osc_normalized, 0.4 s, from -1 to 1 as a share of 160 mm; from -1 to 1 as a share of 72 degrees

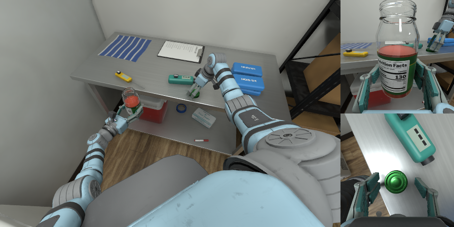R 503 -429 26, 28 11 -95, 36 -93 -1, 86. L 554 -88 35, 53 -84 -11, -85 -53 0, 74. Camera 85 -36 600, 50 -28 -82, -49 -87 0

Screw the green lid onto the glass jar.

[0.002, 0.000, -0.050, -0.064, 0.183, -0.003, -0.43, 0.000, 0.000, 0.000, 0.000, 0.000, 0.000, -0.07]
